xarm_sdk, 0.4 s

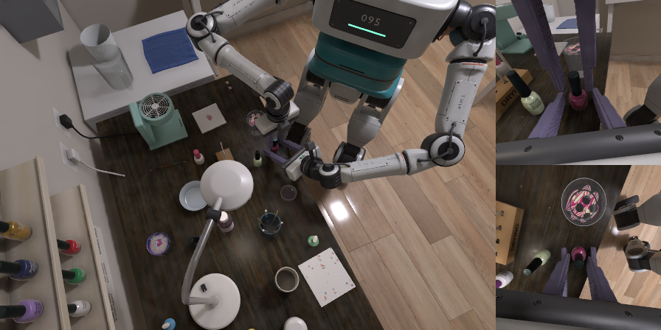R 393 -135 67, 0 0 -100, -87 50 0, 34. L 391 -138 19, -30 -82 -50, -94 34 0, 54. Base. Camera 858 41 994, -34 -21 -91, -46 89 -4
right.set_servo_cartesian([393.2, -135.5, 67.1, 180.0, -0.1, -119.9])
right.set_gripper_position(225)
left.set_servo_cartesian([391.1, -138.3, 18.5, -180.0, -60.1, -110.0])
left.set_gripper_position(362)
base.move(0.0, 0.0, 0.0)

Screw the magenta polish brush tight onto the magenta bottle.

right.set_servo_cartesian([393.1, -135.3, 65.7, 180.0, 0.0, -119.9])
right.set_gripper_position(72)
left.set_servo_cartesian([391.0, -139.5, 17.6, -179.9, -60.1, -110.0])
left.set_gripper_position(169)
base.move(0.1, 0.1, 0.0)
